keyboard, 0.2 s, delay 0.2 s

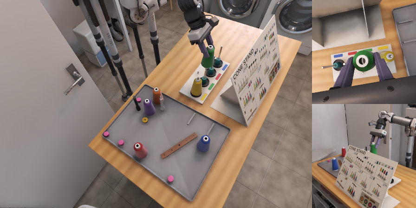R 165 578 580, 41 87 -28, -57 0 -82, 40. Base. Camera 820, -9 86 50, 99 11 0

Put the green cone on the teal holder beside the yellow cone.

> f32 x39
